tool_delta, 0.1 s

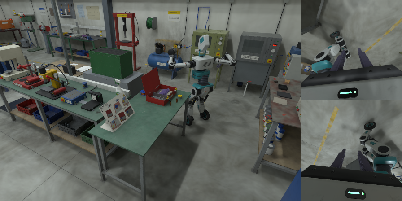R 1220 1078 3093, -47 88 0, 1 0 -100, 50. L 413 1069 2893, 29 95 8, -27 0 96, 50. Base. Camera 1219, 0 50 87, 100 0 0

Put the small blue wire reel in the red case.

R499499500500500500500 L500500500 B506500527
